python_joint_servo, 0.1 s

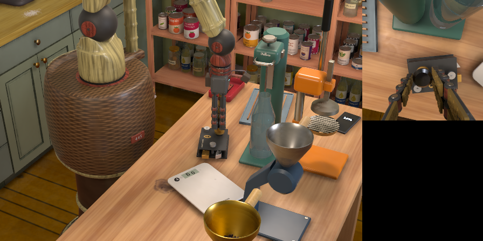R joints -21 4 41 108 1 27 167, 434 157 91, 0 1 -100, 55 -84 0, 40. Torso joints 262. Camera 1482 -1096 1116, -59 61 -53, 72 70 -1
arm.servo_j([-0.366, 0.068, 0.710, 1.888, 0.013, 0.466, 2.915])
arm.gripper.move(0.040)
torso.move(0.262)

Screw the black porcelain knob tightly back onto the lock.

arm.servo_j([-0.365, 0.068, 0.711, 1.889, 0.010, 0.467, 2.936])
arm.gripper.move(0.036)
